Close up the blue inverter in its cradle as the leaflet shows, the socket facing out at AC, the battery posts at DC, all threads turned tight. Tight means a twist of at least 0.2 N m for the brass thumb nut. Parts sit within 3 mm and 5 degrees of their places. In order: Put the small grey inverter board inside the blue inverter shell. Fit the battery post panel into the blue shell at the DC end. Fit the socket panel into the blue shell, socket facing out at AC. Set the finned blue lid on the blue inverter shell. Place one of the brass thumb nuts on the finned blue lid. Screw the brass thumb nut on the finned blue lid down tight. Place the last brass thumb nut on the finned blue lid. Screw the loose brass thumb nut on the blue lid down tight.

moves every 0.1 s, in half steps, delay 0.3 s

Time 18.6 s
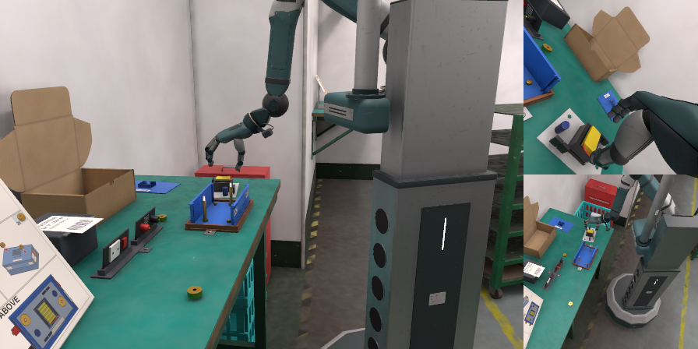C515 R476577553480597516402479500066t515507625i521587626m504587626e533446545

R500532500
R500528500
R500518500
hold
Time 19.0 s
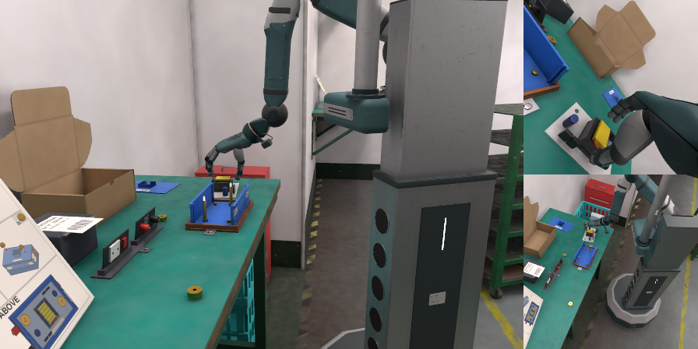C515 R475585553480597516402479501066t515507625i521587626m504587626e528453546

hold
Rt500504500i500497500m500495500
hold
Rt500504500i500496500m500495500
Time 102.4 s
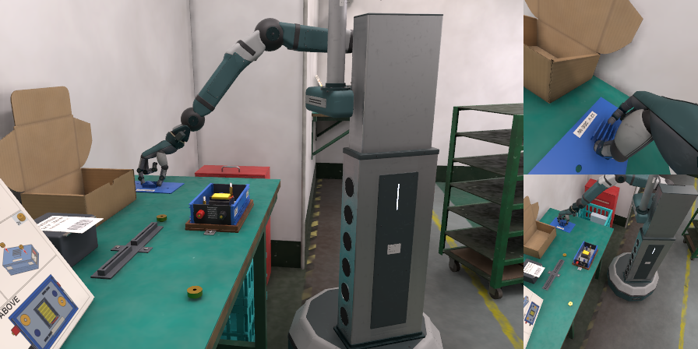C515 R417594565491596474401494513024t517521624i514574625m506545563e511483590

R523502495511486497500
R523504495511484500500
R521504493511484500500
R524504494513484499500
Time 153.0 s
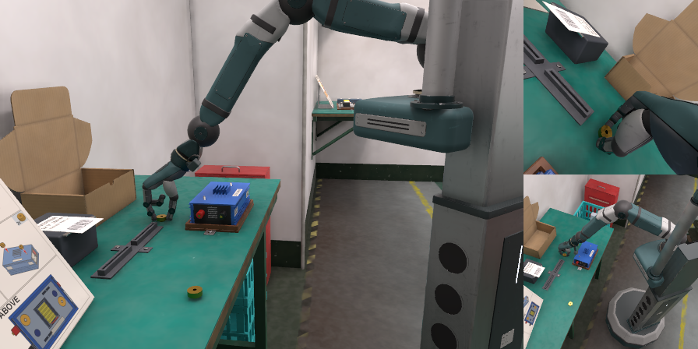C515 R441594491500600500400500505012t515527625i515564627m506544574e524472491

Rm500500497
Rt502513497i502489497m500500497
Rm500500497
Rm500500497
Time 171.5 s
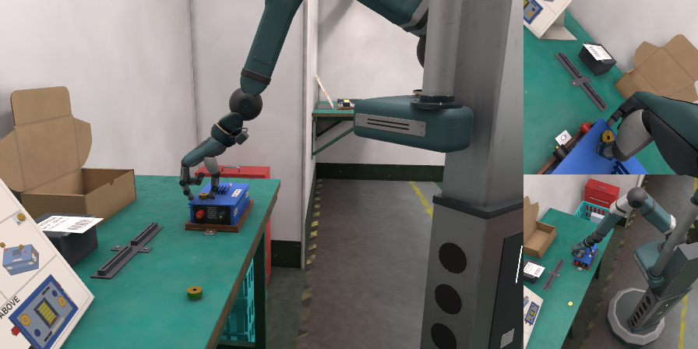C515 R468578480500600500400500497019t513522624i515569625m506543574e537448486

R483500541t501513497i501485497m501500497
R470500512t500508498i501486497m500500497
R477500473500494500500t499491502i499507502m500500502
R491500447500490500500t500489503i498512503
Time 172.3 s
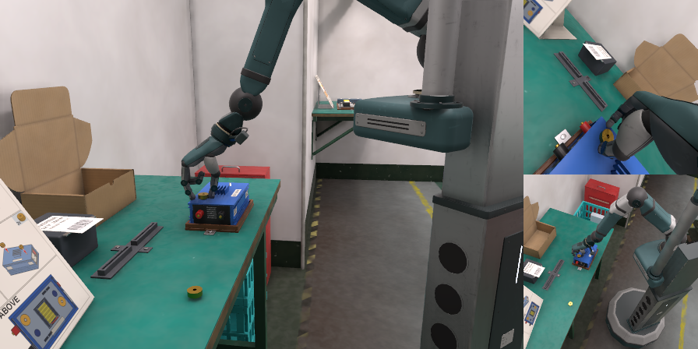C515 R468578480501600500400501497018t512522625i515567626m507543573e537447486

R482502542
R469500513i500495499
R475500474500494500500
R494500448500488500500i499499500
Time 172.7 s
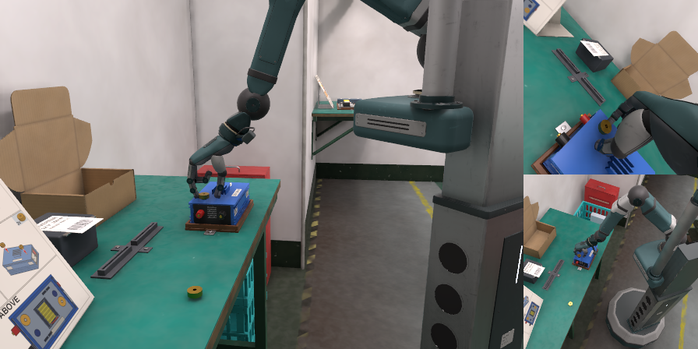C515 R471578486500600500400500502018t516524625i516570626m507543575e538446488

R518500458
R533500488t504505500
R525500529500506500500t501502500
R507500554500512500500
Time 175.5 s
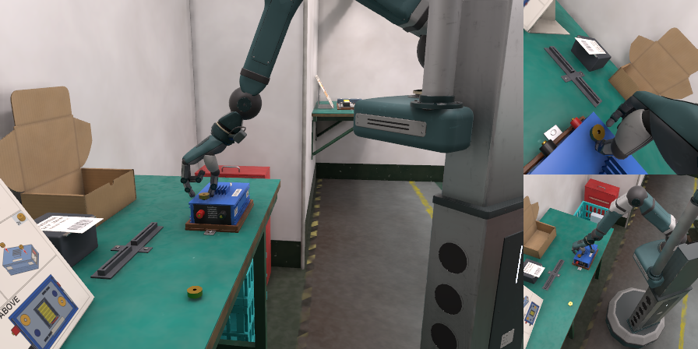C515 R467578487501600500400500502017t515523625i516567625m507543575e537448489

R504500446500490500500t501504499
R521500458499492501500t504505499
R531500487t506507499
R525500529500506500500t501501500
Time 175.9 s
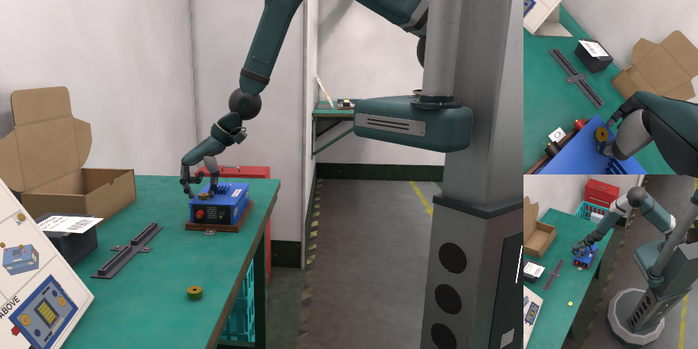C515 R467578483501600500400501499019t511522624i515568625m507543575e537448488

R506500555500512500500
R483502541t499498501i500498500
R469502511i500497500
R477500473500494500500
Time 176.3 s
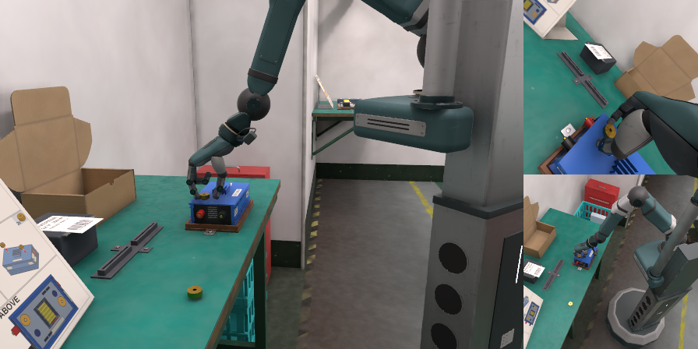C515 R472578484500600500400500500016t516527624i515572626m507543575e538446487

R494500448500490500500
R517500459500492500500t504503500
R531500489t505506500
R525500529500506500500t502502500
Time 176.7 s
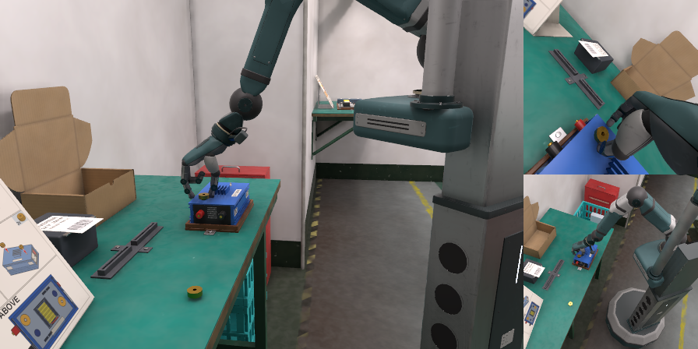C515 R467578483500600500400500499019t511522625i515568625m507543575e537448488

R507502554500512500500
R483502541t500499500
R470502512
R475502474500494500500i500499500
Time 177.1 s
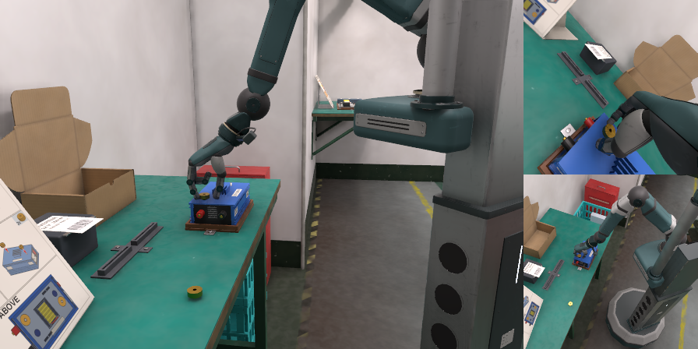C515 R471578484500600500400500500017t516526625i515571626m507543575e538446487

R494500448500490500500
R518500458500492500500t503503500
R533502488t504506499
R525502529500506500500t501502500
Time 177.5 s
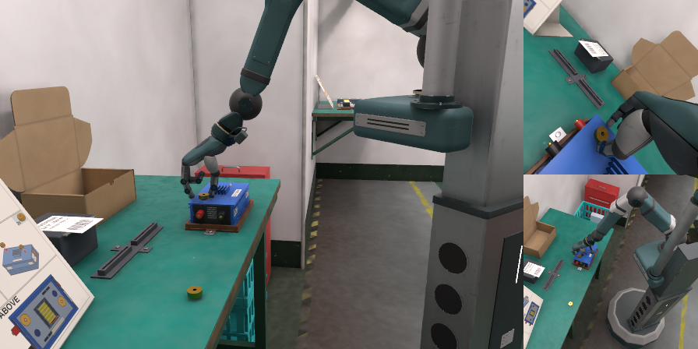C515 R467578483501600500400501499019t511521625i515568625m507543575e537448488

R507502554500512500500
R483502543500510500500
R469502513500502500500
R475502474500494500500
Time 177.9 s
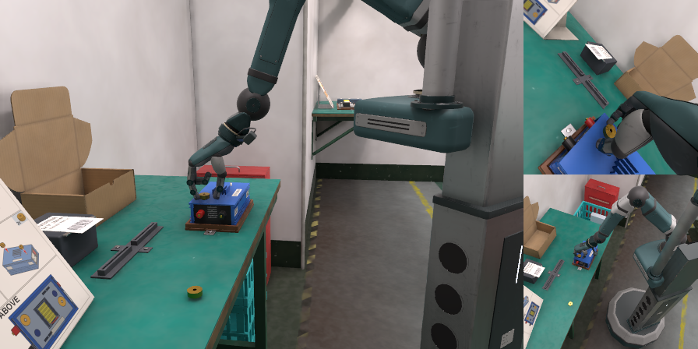C515 R471578483500600500400500500017t515526625i515571626m507543575e538446486

R494502448500490500500
R518500458500492500500t505503499
R533502488t506505499
R525502529500506500500
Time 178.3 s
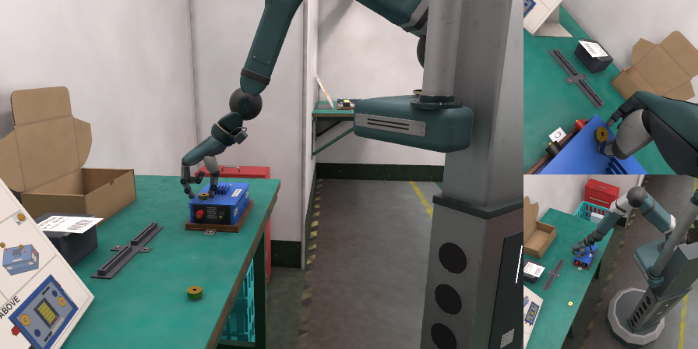C515 R467578483500600500400500499019t509522625i515568625m507543575e537448488

R507500554500512500500
R483502543t499499500
R469502513
R477500473500496500500
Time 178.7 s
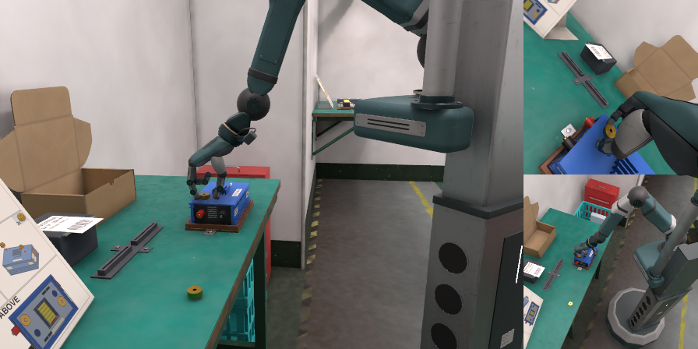C515 R471578483500600500400500500016t516526624i515571626m507543575e538446487

R494500448500490500500
R517500459500492500500t504503500
R533500488t505506500
R529500528500506500500t502503500
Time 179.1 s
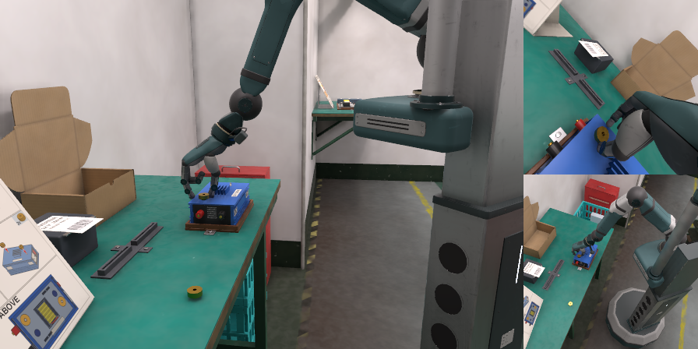C515 R467578483500600500400500499019t511521624i515568625m507543575e537448488

R514502553500512500500t500501500i501489498
R498502538t499499500i501489498
R484502510
R488500490501498499500i500499500
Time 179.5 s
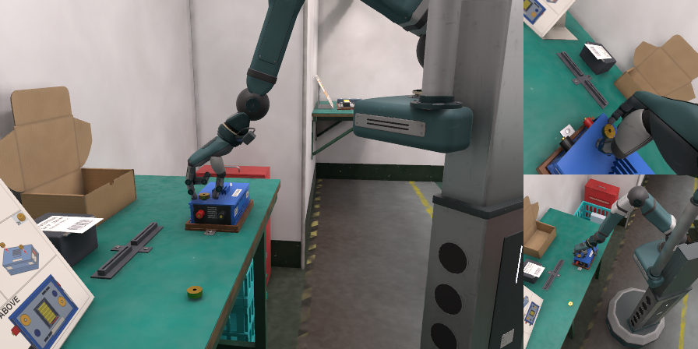C515 R472578484500600500400500500017t516526624i515572626m507543575e538446487

R496500484500496500500i500502501
R500500489t501500500i500503501
hold
hold
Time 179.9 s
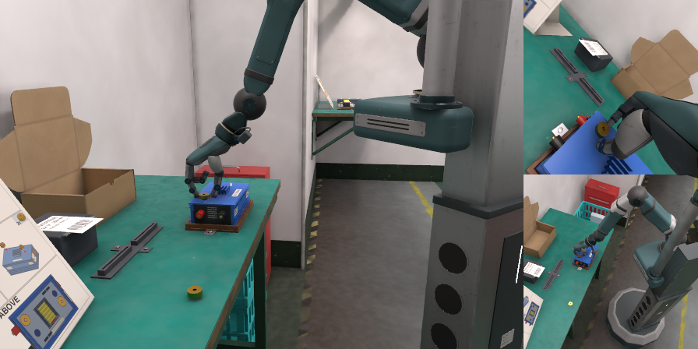C515 R470578485500600500400500501014t514525624i515566625m507543575e537447488

Ri500502500
R500500500503498500500t500498500i500504500
R500500497511484503500i499504500
R502500496521472508500i499504500
R503502494525466509500i500501500
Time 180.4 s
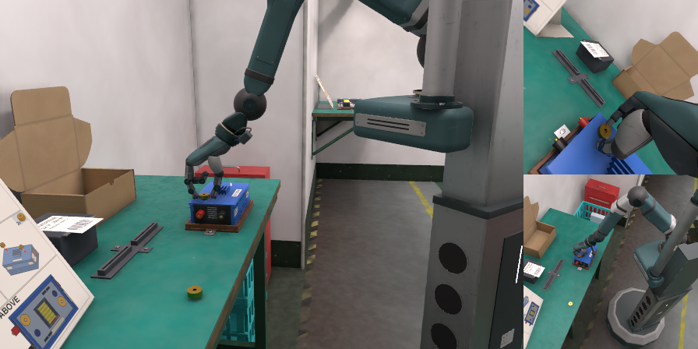C515 R470578484500600500400500500015t515525624i516568625m507543575e537447488

R504502493527464511500i500499500
R503504492527464511500
R504504493527468511500
R503504497515480507500
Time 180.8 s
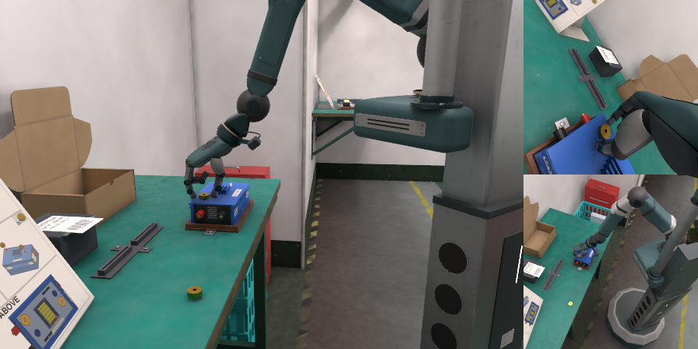C515 R470578484493599515402496479018t516524624i515572625m507543575e537447487

Rt499498501
hold
hold
R501504499t500504500i500495500
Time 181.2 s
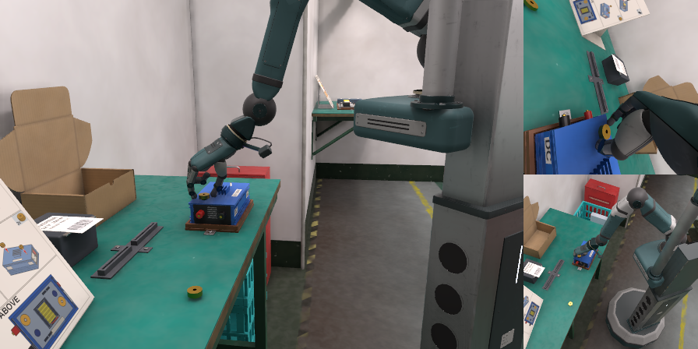C515 R470578483483595527408495460018t515524624i515571625m507543575e537447485

Rt500505500
R500504497t500505500i500495500
Rt501506500i500495500
R500504497t501506500i500495500
Rt502502500i500499500
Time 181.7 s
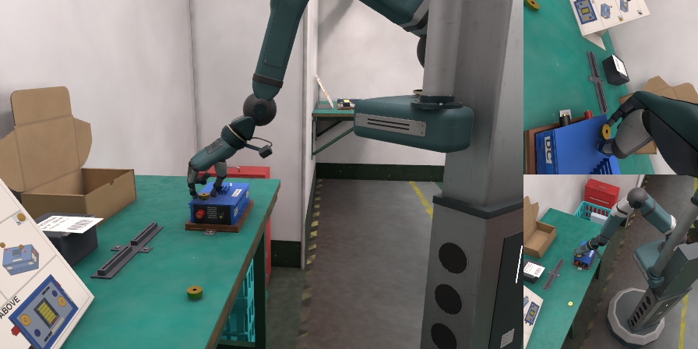C515 R470578483483595527408495460015t514526625i515567625m507543575e537447485

Rt502510497i501491497m500500498
Rt503518494i503482494m500500497
R499504499497502500500t504524491i504476491m500500497
R500502500490512498500m500500497
R499502501483520494500t504524492m500500497
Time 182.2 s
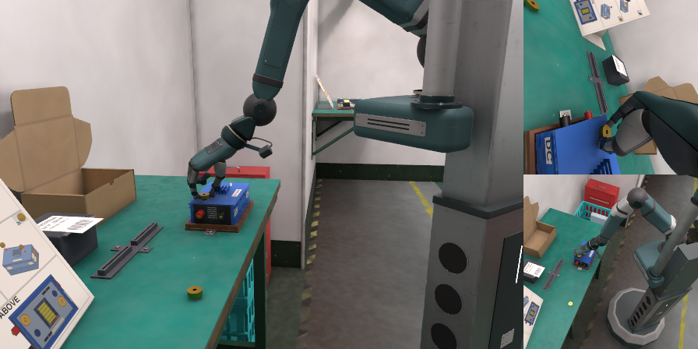C515 R470578483483595527408495460011t513528625i515565626m507543574e537447485

R499502501479526492500t504523492m500500497
R499502501478528494500m500500497
R497502503479526498500
R498502504482524498500t507523492m500500497
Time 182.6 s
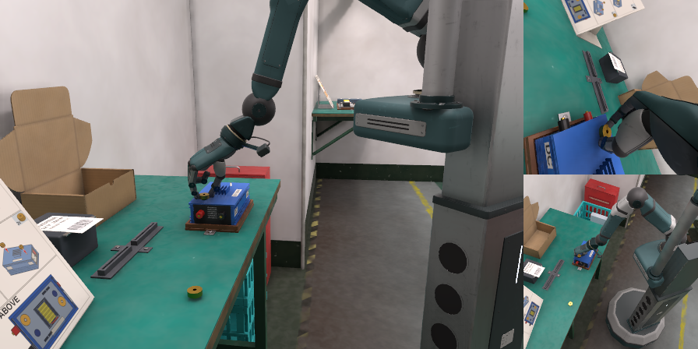C515 R470578483487597522406494468008t513530624i515563625m507543570e537447485

R500502503482522498500
R500502503484520498500m500500497
R501502504486518500500
R501502504486518500500t510523492m500501498
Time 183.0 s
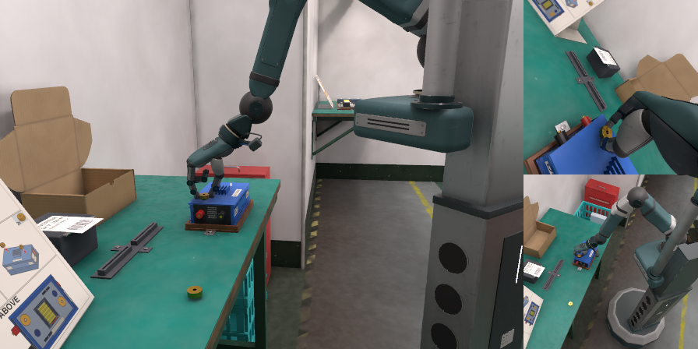C515 R470578483492599509401494487008t510530624i515562625m507544567e537447486

R501502504487516501500
R501502504487516501500
R501502504487516501500
R501502504489516500500
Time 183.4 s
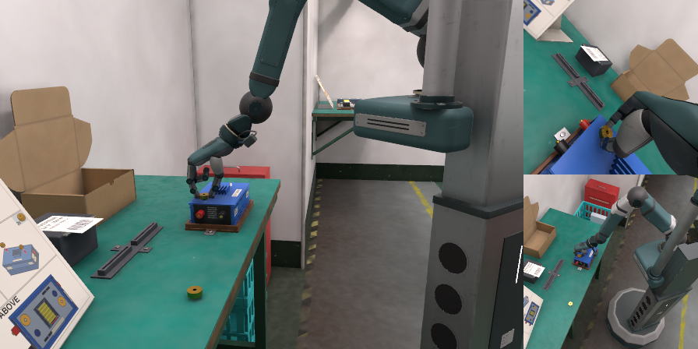C515 R470578483494600499400494501008t510531624i515563625m507544564e537447487

R501502504487516501500
R501502504489516503500
R501502504489514503500
R501502504489516503500t511523492m500501499
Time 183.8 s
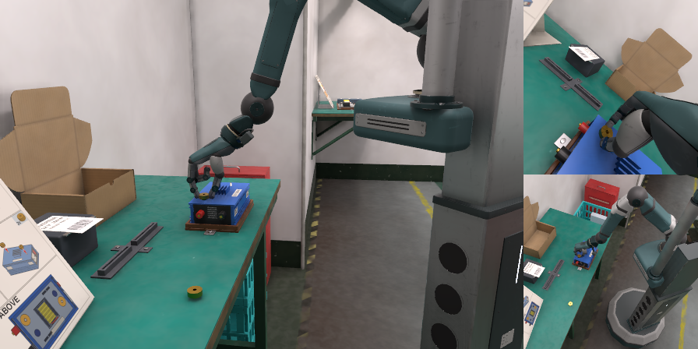C515 R470578483493599491401494513008t510531624i515563625m507545564e537447488

R501504504487516504500
R501504504487516504500
R503504503487514504500
R503504503489514503500
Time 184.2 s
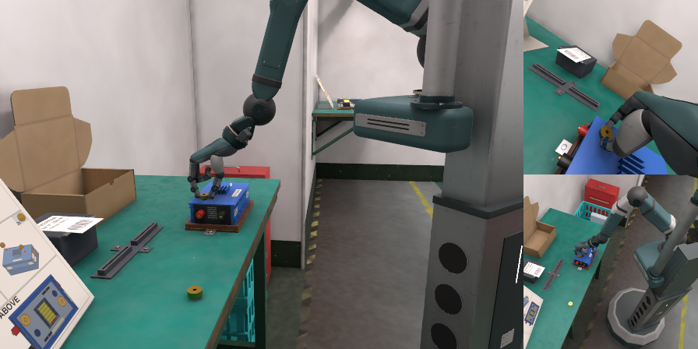C515 R470578483490598483403494524008t511531624i515563625m507545563e537447488

hold
R500504503497504503500
R500504503499502501500
hold
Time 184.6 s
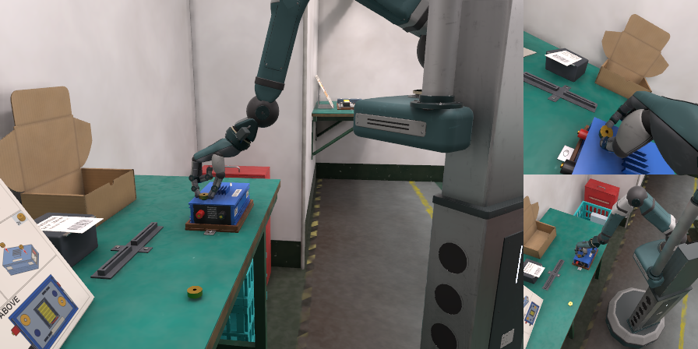C515 R470578483485596476406494534008t511531623i515563625m507546563e537448489

Rt512522493i504478492
R500500500500500500500
hold
hold
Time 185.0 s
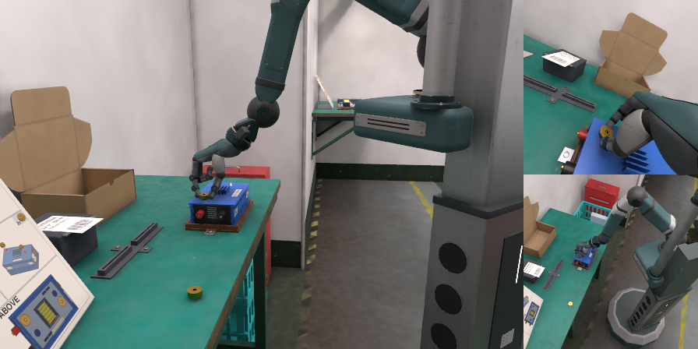C515 R470578483485596475407494536008t511531624i516563625m507546563e537448489

hold
R500500500500500500500
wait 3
Rt510521493
Rt505510498i500489497
Rt500499500i500501500
Rt500498500i500502500
Rt501496500i501504500
Rt501493500i500506500m500499503
Rt502493500m500498507
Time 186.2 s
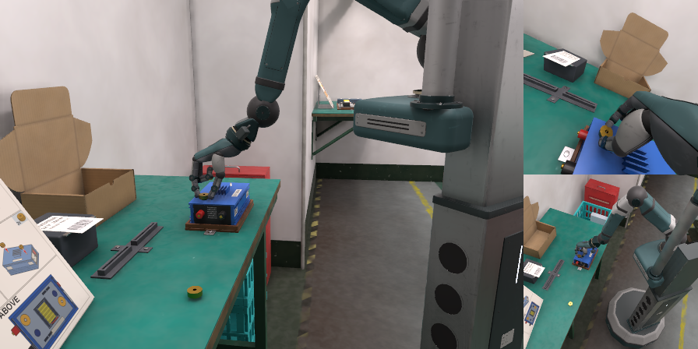C515 R470578483485596475407495535010t512530624i516564626m507546563e537448489

Rt503493500i499502499m499498507
Rm499499507
Rm500500505
Rm500500502
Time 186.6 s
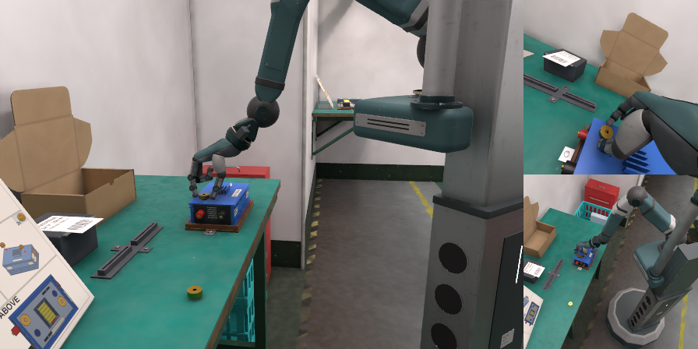C515 R470578483485596475407495535018t513525624i516570626m507544566e537448489

Rt501499501m500500502
Rt500500501
hold
R499502499510488502500t500501500
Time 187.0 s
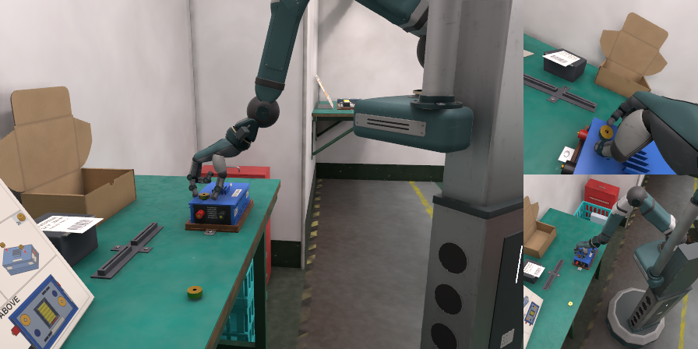C515 R470578483485596475407495535021t516521624i516570625m506543573e537448489

R499504496527470502500
R499504496537458501500t499502500
R499504496541454500500t497502500
R499506496544452500500t494502500
R500506497542450501500t492502500
